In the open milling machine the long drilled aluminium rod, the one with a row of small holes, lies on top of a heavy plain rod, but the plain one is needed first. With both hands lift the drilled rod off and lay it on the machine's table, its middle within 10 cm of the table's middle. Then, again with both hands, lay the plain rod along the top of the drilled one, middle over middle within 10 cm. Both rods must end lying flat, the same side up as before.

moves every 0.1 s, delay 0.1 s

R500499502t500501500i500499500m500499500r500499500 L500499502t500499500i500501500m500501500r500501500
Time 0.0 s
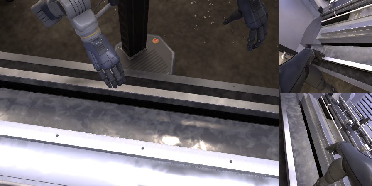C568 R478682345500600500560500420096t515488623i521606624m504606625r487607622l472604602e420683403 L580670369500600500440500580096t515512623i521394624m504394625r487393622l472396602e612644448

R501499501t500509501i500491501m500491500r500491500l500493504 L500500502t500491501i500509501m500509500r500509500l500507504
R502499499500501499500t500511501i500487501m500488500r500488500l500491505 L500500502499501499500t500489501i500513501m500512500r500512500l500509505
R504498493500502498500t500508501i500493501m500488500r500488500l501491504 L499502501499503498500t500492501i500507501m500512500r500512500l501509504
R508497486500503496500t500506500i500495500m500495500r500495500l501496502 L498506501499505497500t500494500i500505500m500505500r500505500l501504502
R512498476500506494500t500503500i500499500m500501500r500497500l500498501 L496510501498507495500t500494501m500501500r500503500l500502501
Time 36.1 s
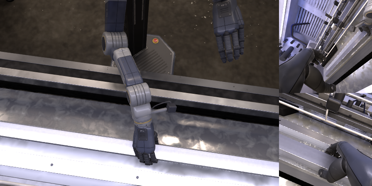C568 R516728287532593483485487402044t514523624i520582625m504583625r487583622l472585609e476716391 L565665352536587466514531594076t515499624i521407626m504407625r487407621l473410609e609640447

R502476539498498499500 L504527498e501514496
R503482548498497500500 L505534496e500517495
R504489552499496500500 L505539494e500523494
R503493552499496500500 L505541492e499524494
R502492551498496500500 L505542491e498525494
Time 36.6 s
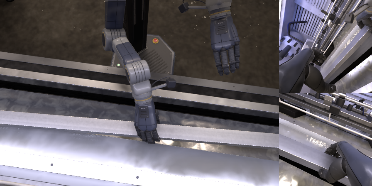C568 R518723309535593485491487401044t514523624i520582625m504583625r487583622l472585609e474725404 L567683348536587466514531594076t515499624i521407626m504407625r487407621l473410609e610649445

R501492550499496500500 L505542492e497523495
R501492545499496500500 L505540493
R500493539499497500500 L505536494
R499492529499498500500 L504529495
R499493521499498500500l500497501 L503522497
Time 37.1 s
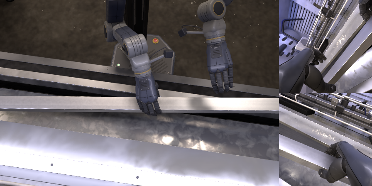C568 R519723332536592487498487401044t514523624i520582625m504583625r487583622l472585609e475733419 L570705342537587466514531594076t515499624i521407626m504407625r487407621l473410609e608662443

R499493512e499500508 L502513499
R499493507e499499504 L501505501
Re499499501
Rl500499500 L500499503
hold
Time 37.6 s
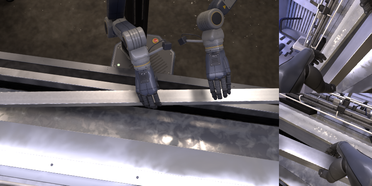C568 R519723336536592488500487401044t514523624i520582625m504582625r487582622l472584609e475733421 L571711340536587466514531594076t515499624i521407626m504407625r487407621l473410609e608664443

hold
hold
Rl500497500
R499493504 L500498504
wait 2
Rm501490498l501497501
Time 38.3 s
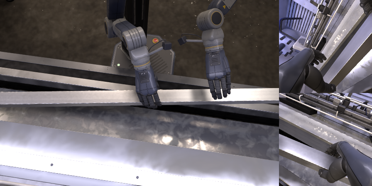C568 R519723337536592488500487401044t514523624i520582625m504582625r487582622l472584609e475733421 L571711341536587466514531594076t515499624i521407626m504407625r487407621l473410609e608664443

hold
R499492503498501500500
L502500503t500497500m500501500r500501500l499498499
Rl500498500 L504502502t500490501i500504501m500502500
L505508501t500496500i500501500m500501500
L506516499t500501500i500501500m500501500
L505521498t500498500i500501500m500505500r500506500l499503500e495510497
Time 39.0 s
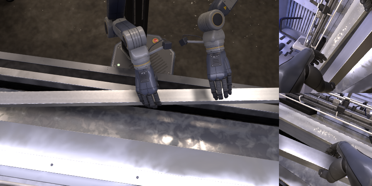C568 R519723337536592487500486401044t514523624i520582625m504582625r487582622l472584609e475733422 L572714340536587466514531594069t515493625i521409626m504409625r487408621l473411609e608666443

L503523498t500496500i500503500l500503500
L501519499t500496500m500505500r500506500l500502500
L501512501t500497500i500497500m500505500r500505500l499498499
R499493503 L500506502t500496500m499500500r500505500l499497498
L500502503m500499500r500501500l499495498
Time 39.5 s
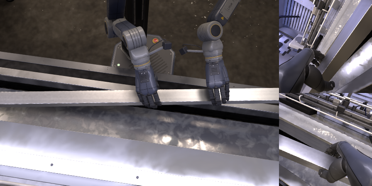C568 R519723337536592487500487401044t514523624i520582625m504582625r487582622l472584609e475733422 L574724338537587466514531594063t515490625i521409626m504414626r487415621l473418611e606671442

Lt500496500i500497500l499492498
Lt500496500
hold
Lt500497500i500498500r501501500
Lt500497500
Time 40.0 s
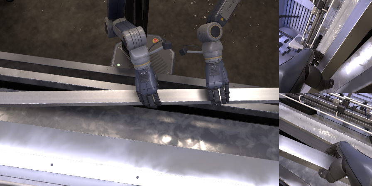C568 R519723337536592487500486401044t514523624i520582625m504582625r487582621l472584609e475733422 L574725338536587466514531594060t515484625i521404626m504413625r488414621l472410609e606671442

Lt500497500i500498500r500501500
Li500498500
Lt500498500r500501500
Lt500497500i500498500
hold
Li500498500
Lt500494499i500503501m500502500r500498500
Lt501478494i500513502m500507499r500499500l500501500
Lt503464487i499522502m500511498l500502501
Lt504463485i499521501m500513498r500504500
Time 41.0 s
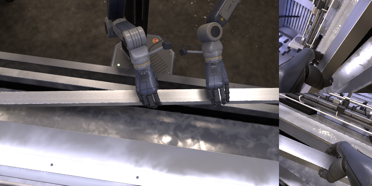C568 R519723336536592487500486401044t514523624i520582625m504582625r487582621l472584609e475733422 L574725338536587466514531594053t516477624i521405627m504414625r487412621l472411609e606671442

Lt503463485i500519500m500515497r500506500l500502501
Lm500516497r500506500
Lm500517497r500506500
Lt503464485l500499500
hold
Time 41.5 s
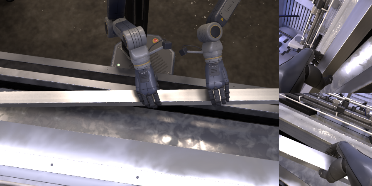C568 R519723337536592486499486401044t514523624i520582626m504582625r487583621l473584609e475733422 L574725338536587467514530594046t517475624i520412627m504415625r487415622l472412610e606671442

L500497502
hold
hold
hold
hold
hold
Lt501463485i500512500m501515497r501505500
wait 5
R500499503500500500500t503521494i500489499m500495499r500497500 L500496503
Rt501500500i500499500m500499500r500499500l500500501 L500495503
R500498503t500499500i500502500m500502500r500502500l500502500 L500493503
Rt500498500i500503500m500503500r500503500 L499491502
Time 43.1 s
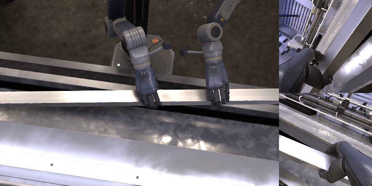C568 R519723336536592486500485401047t514521625i520582626m504583625r487583622l473584610e475733422 L574725338536587467513530595046t517475624i520413626m505415625r488415622l472412610e606671442

Rt500498499i500505500m500505500r500505500l500504500 L499490502
R499501503t500490499i500508500m500508500r500508500l500505500 L499490502t500467485i501511500m500517496r500498500
R495502503t501485500i500509500m500509500r500509500l500506499 Lt503479489i500516496m500511498r500506499
R490502501t501488500i501504500m500505500r500505500 Lt502490498i500517495m500512499r500506499
R486501500501500501500i501499500m500499500r500499500l500501500 L501501501t498526515i500508499m499499503r500505500l500502499
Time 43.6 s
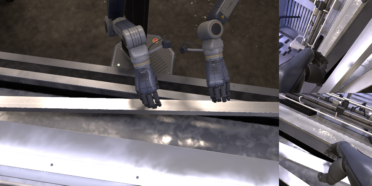C568 R517723337536592486499485401068t514509624i520592626m504592625r487593622l473590609e475733423 L574722338536587466514531594000t518438609i521429625m505433622r488420621l472412610e606670442

R491500501i501495500m500495500r500495500 Lt497527515i500501501m499499503r499504501l500502499
Rm500495500 Lt497523512i500501501m499500503r499504501l500501499
Li500502501m500503501r500505500l500498499
Lt500500501i500503500m500504500r500505500l499497498
Lt500498500i500504500m500505500r500506500l499495498
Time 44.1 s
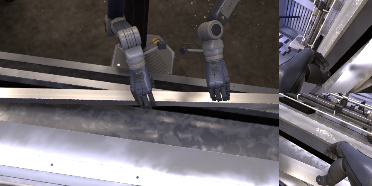C568 R514723337535593487499486401067t515506624i521588626m504588625r487589622l473590609e475733423 L574722338536587466514531594012t515462624i521434625m504436625r487428622l473418611e606670442

Lt500497500i500505500m500505500r500505500l499492498
Lt500497500m500505500r500505500
Lt500497500i500505500m500505500r500505500
Lt500497500i500505500m500505500r500505500
Li500505500m500505500r500505500
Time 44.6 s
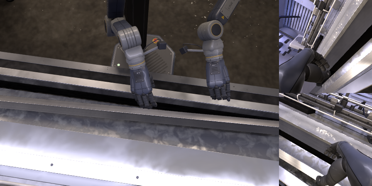C568 R514723337535593487500486401067t515506624i521588626m504588625r487589622l473590609e475733423 L574722338536587466514531594001t515458624i521441625m504444625r487436622l472410609e606670442

Li500505500m500505500r500506500
Li500505500r500505500
Li500505500m500501500r500506500
Lt502483493i499510496m501504497r500508500
Lt504468483i499517491m501509495l500501500
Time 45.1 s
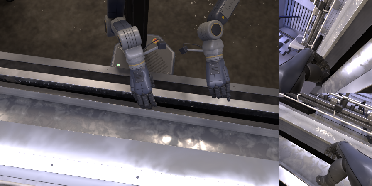C568 R514723337535593487500486401067t515506624i521588626m504588625r487589622l473590609e475733423 L574722338536587466514531594000t515458625i521446626m504449625r488444622l472410609e606670442

Lt504470485i499515492m501508496
Lt502481491i497511495m500505498
Ri499502500m500498500 Lt500499499i495501500m500502499l500501500
Rt500495501i498507500m500484494r500489498l500496501 Lt499509503i498497502m499500501
Rt500488501i496513500m501467478r501467487l503475501 Lt500510503m500499501
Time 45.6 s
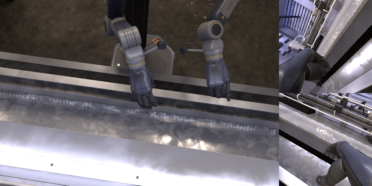C568 R514723337535593487500486401067t515506624i521588626m504587625r487588622l473590609e475733423 L574722338536587466514531594000t514445619i522450624m504450624r488449622l472412609e606670442

Rt500484499i495515498m502462461r502454463l506453484 Lt500509502i501498501m500499501
Rt501487498i496511498m502474460r502464449l506453460 Lt499509502i501497502
Rm501488474r502484459l504475455 Lt499509502
Rr501498480l501494468 Li501496502
Rt500499500m500498494 Lt498508501i501496501m499498501
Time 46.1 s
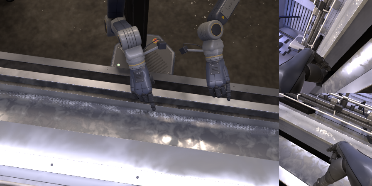C568 R514723337535593487499486401072t515488623i515605624m506545579r490540569l479538569e475733423 L574722338536587466514531594000t514447619i523450626m504452624r488449622l472412609e606670442

Rr500500498l501500497 Lt497508501i503494501
R499499501500499500500l501500498 Lt497515503i502490502m498491503r499494501
R498499500500498500500l500500498 L500497502t496532505i503473504m497475505r499477502l500497499
R496498498501494499500 L500494503t496547504i503461503m498459504r499466501l500495499
R493498496502489499500l500500499 L501489504t499544502i502460500m500466501r500470500l501496499
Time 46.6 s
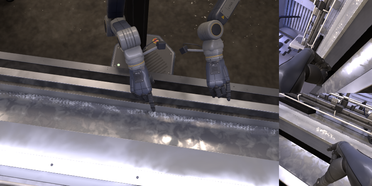C568 R513723336536593488502487401072t515488623i515606624m506543575r490540566l479538561e474733421 L574722338536587466514531594013t511466622i525437629m501438628r486436624l472411609e606670442

R491498495503486499500l500501499 L501484505t501526499i499476498m500478498r500483499
R490499495503484499500 L500481507t502511499i498487498m502490497r501488498l500498499
R490500495503483498500 L500478509t502502500i497494498m502495498
R491502496504483498500 L500476510t502500501i498495498r501495499e506485503
R493503497504483499500 L499477511i498496498
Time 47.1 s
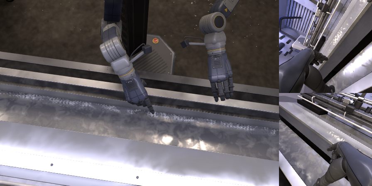C568 R508723333539592505531492405072t515488623i515606624m506543575r490540566l479539560e469729412 L574712341536587466514531594076t513500622i523410628m503408626r487408622l472406607e610664444

R493504496503484499500 L500478512i499497498l501501501
R493506497503484498500 L499478513t501499501i499497498
R494508498503483498500 L498478513i500496498l501500500
R494510498503483499500 L498478514i500496498e504485504
R495511499504484499500e492488484 L498479515t501499501i500496497m501500500l499498499
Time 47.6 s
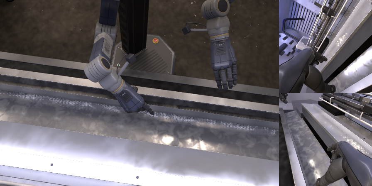C568 R505727332537590524560497420072t515488623i515606624m506543575r490540566l479539560e465724403 L573700347536587466514531594075t514499624i521411628m503407625r488407622l473407608e613657447

R496512500504484499500 L498479516
R496514500503483499500 L497480517
R497516501503483498500 L496482518i500499499
R498516502503484498500 L497482518
R498518502503484499500 L497481518
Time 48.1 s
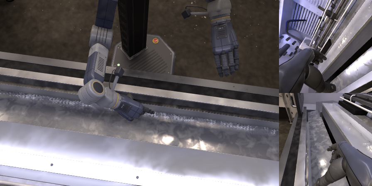C568 R502735332529586541582500443072t515488623i515606624m506543575r490540566l479539560e462717395 L571689355536587466514531594076t515499625i521407626m504407625r488407622l473409609e616651451

R499520503503483499500 L496482518
R500522504503483499500 L495483518
R499523504503484499500 L496485519
R500523504503485499500 L497487516
R501522505503486499500 L498490513
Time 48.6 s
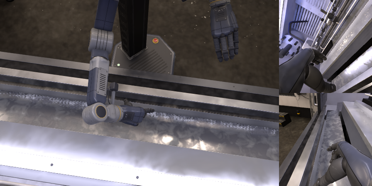C568 R501748333516582554596500472072t515488623i515606624m506543575r490540566l479539560e465708385 L569680364537587466514531594076t515499625i521408626m504407625r488407622l473409609e618646454

R500516504502489499500 L499493509
R500508503501494500500 L500496505
R500503503500498500500
hold
hold
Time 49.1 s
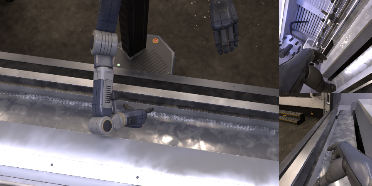C568 R501754334509581559599500485072t515488623i515606624m506543575r490540566l479539560e468702380 L568678367536587466514531594076t515499625i521408626m504407625r488407622l473409609e619645454

hold
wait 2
L500500502
R501500501 L500501501
hold
hold
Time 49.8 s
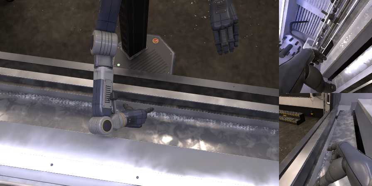C568 R501755334509581559599500485072t515488623i515606624m506543575r490540566l479539560e468702380 L568678367536587466514531594076t515499625i521408626m504407625r488407622l473409609e619645454

hold
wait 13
R500498503 L501501502
Re499505500 L501505502e500502501
R500498502e498511500 L500509502e499507501
Re498514500 L500512502e499513500
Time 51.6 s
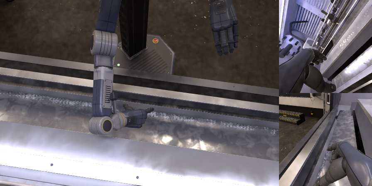C568 R501754334509581558599500485072t515488623i515606624m506543575r490540566l479539560e467705380 L568680367536587466514531594076t515499625i521408626m504407625r488407622l473409609e619647454

R501498502e498516500 L500515502e500517499
Re498517500 L500516502e500519500
Re498516499 L500517502e500519500
Re499514498 L501516502e500517500
R500499502e500511498 L501513502e500515500
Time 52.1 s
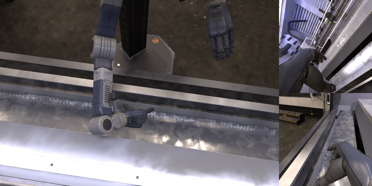C568 R501754334509581558599500485072t515488623i515606624m506543575r490540566l479539560e466715381 L568689367536587466514531594076t515499625i521408626m504407625r488407622l473409609e619656454

Re500508498 L500510502e500512499
L500506502e500507500
Le500503500
hold
L500500502
